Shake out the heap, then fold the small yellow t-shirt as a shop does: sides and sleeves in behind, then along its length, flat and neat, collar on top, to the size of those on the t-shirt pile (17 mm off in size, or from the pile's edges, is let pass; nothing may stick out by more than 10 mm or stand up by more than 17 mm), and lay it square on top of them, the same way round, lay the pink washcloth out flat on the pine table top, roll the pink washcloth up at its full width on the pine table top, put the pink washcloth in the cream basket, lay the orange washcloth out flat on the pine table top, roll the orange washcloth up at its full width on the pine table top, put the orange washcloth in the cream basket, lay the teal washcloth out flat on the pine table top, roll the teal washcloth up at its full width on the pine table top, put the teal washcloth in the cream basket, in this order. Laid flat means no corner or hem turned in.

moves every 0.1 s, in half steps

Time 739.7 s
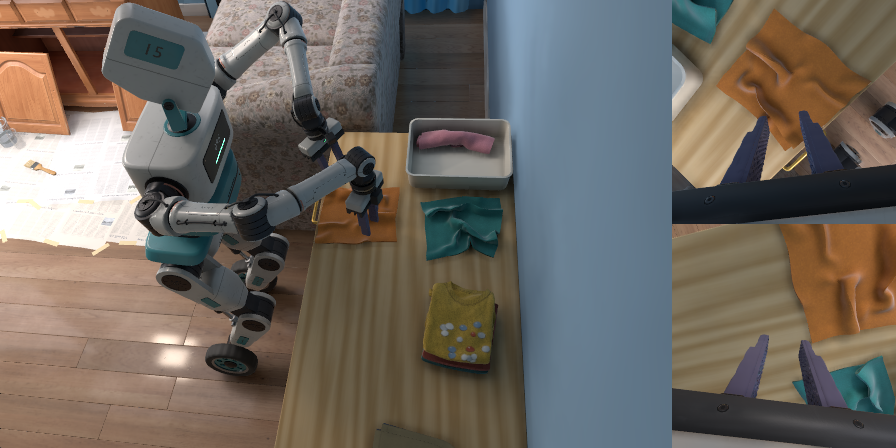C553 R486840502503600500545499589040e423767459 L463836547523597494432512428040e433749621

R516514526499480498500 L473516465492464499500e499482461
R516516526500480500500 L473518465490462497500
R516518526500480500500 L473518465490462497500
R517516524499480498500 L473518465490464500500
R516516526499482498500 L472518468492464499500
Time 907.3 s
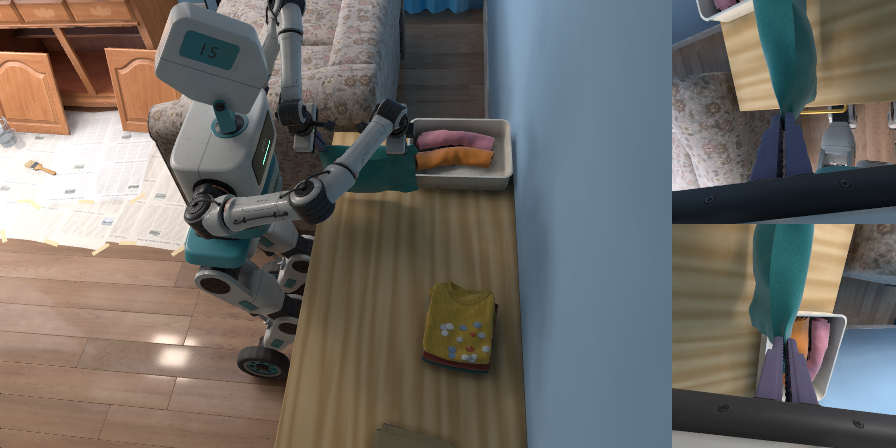C553 R512814551510590543512456589004e457762465 L453815559516590542487544411004e441721599

Le529518509
Le548532512
L500500500e555540512
Le554544510
Le552546507
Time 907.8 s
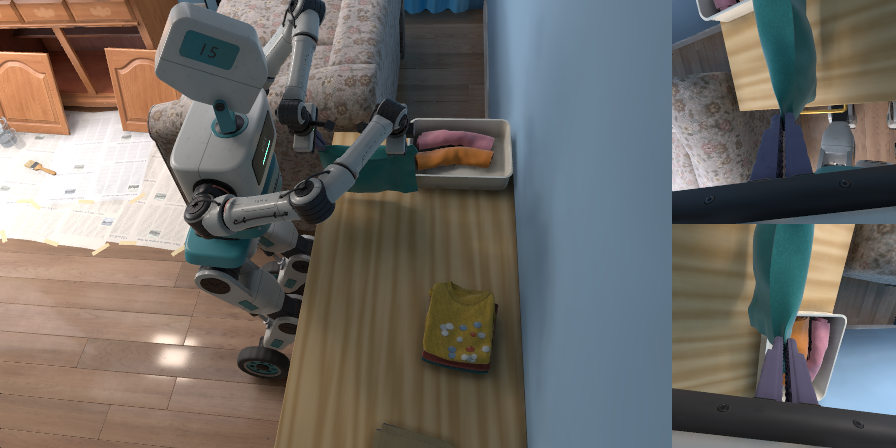C553 R512814551510590543512456589004e457762465 L453815559516590541487543411004e453730602

R500502500 L500502500e543542501
R500510497499500498500 L498506497500498497500e523524494
R500520493 L496514491
R500528486 L494526485
R501538477 L497538478
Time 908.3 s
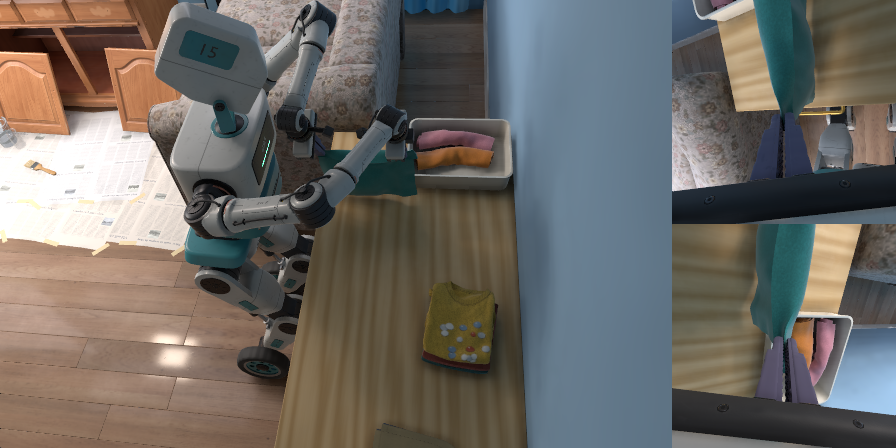C553 R511819549511590542512456589004e457763463 L452819557516589542489544411004e459736599

R501544470497500500500 L497544472497500500500
R499546464496500501500 L496546466496500501500
R498544462493500500500e497508478 L497544461491500501500
R498542460491500501500e496506481 L496542456488500501500
R497542458491498501500e497508482 L495542459488500501500
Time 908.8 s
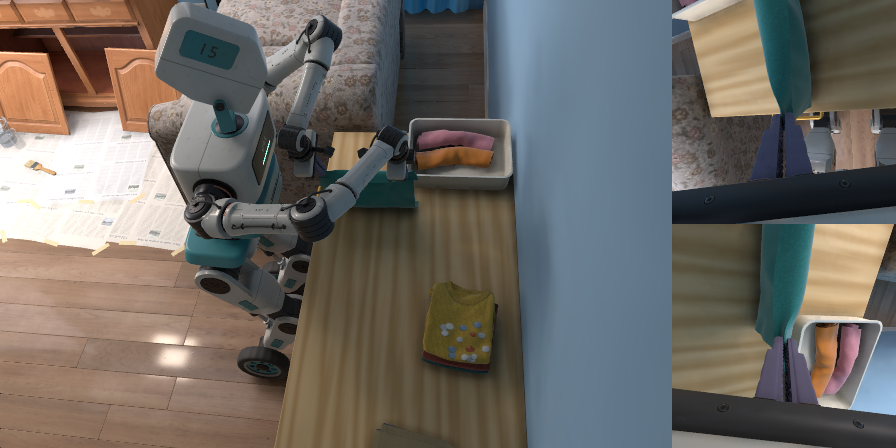C553 R511831539511592537512461591004e456767456 L451831547516592537488539408004e462741589

R496544456488500501500 L494544460488500501500
R495542459488500501500 L494542457488500501500
R497542458488500501500 L494542457488500501500
R496542456487500502500 L494542457487500502500
R496542456487500502500 L494542457487500502500
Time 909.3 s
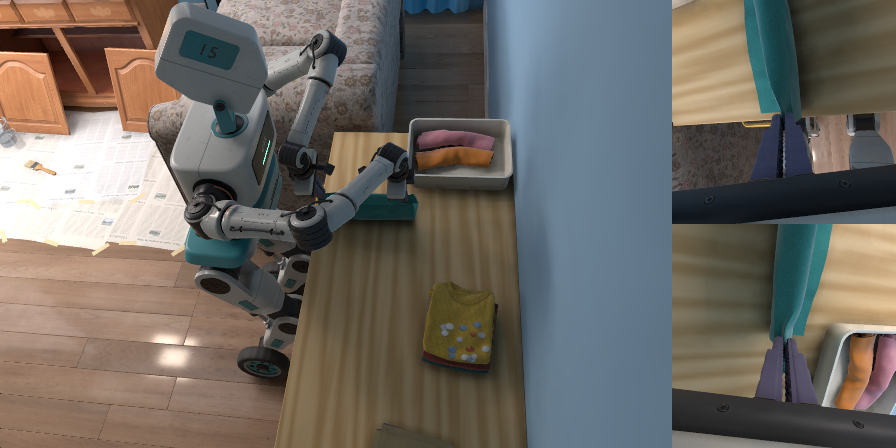C553 R510843527509596528513471595004e456770452 L449843535515595527488529405004e465747581

R496542456487500502500 L496542456486500500500
R495542455484500502500 L496542456484500502500
R496542456484500502500 L494540457484500502500
R496540456484500502500 L493540456484500502500
R495540455487500502500 L495540455484500502500
